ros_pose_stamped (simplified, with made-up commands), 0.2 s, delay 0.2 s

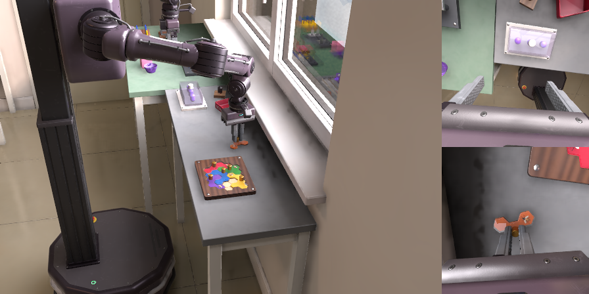R 506 -116 33, 0 0 -100, -99 -17 0, 12. L 349 323 233, 0 0 -100, 0 -100 0, 110. Base. Camera 76 -1529 936, 21 82 -54, 97 -25 1
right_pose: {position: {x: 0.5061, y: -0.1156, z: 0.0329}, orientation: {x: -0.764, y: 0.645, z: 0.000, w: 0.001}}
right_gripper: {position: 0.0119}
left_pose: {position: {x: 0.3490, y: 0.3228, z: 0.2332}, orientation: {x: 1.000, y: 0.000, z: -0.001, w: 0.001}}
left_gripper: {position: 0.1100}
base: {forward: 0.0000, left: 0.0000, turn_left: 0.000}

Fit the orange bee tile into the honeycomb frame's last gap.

right_pose: {position: {x: 0.5024, y: -0.1249, z: 0.0723}, orientation: {x: -0.775, y: 0.632, z: -0.001, w: 0.000}}
right_gripper: {position: 0.0002}
left_pose: {position: {x: 0.3488, y: 0.3230, z: 0.2332}, orientation: {x: 1.000, y: 0.000, z: 0.000, w: 0.000}}
